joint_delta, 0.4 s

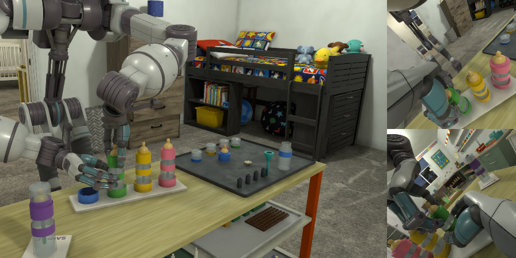R joints 37 55 -69 116 125 50 7, 590 -145 75, 64 73 -25, 75 -66 -1, 42, tips 22 26 153, 29 89 154, 6 89 154. L joints 99 2 -101 71 111 -100 -130, 596 -135 133, 1 1 -100, 94 -34 0, 56, tips 21 -19 153, 30 -95 155, 6 -96 154. Torso joints 500. Base. Camera 1442 -705 509, -66 70 -27, 72 69 4

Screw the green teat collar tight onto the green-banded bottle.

R499499500498498500502485t502536489i500477494m500487496 L470602550573553705853499t500499500i500501500m500501500 B500500500
